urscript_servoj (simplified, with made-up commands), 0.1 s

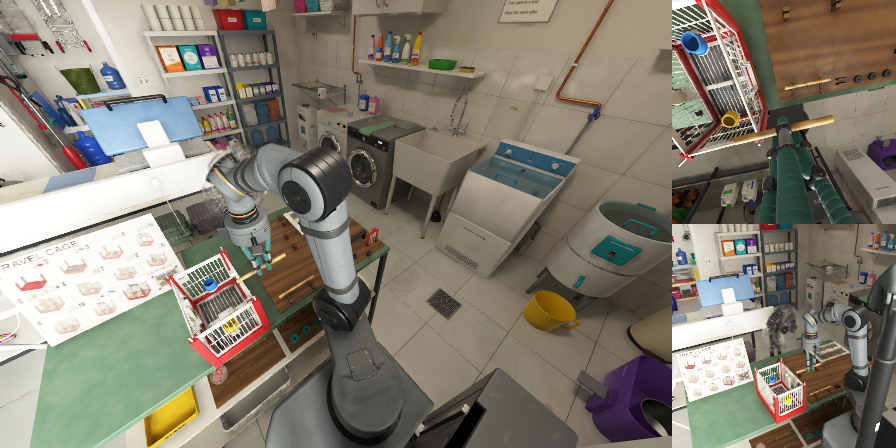R joints 22 -40 4 112 -22 76 -35, 471 28 256, 0 0 -100, 52 -85 0, 19. Torso joints 797. Base. Camera 6 116 798, 59 -47 -66, -62 -78 0
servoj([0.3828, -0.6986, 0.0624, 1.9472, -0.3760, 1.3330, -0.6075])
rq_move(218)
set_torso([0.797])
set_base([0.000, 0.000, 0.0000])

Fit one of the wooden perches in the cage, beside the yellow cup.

servoj([0.2659, -0.7060, 0.1182, 1.8721, -0.3846, 1.3572, -0.5004])
rq_move(255)
